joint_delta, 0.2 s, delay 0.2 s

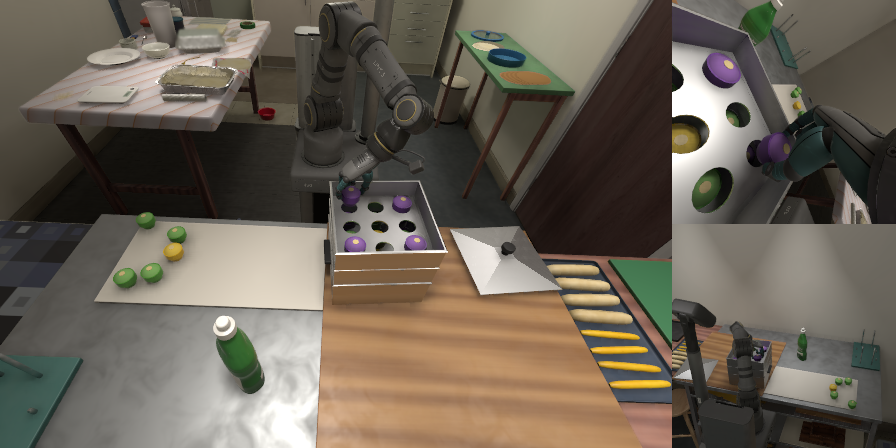R joints -27 11 2 99 -36 86 101, 421 81 1087, -17 -6 -98, 38 -93 0, 27, tips 12 12 104, 12 66 105, 5 38 54. Torso joints 580. Base. Camera 959 38 1554, -69 2 -73, -2 100 4

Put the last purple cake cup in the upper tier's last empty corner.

R502498499502499498498485t500507499i501493499m500500500 B500500500
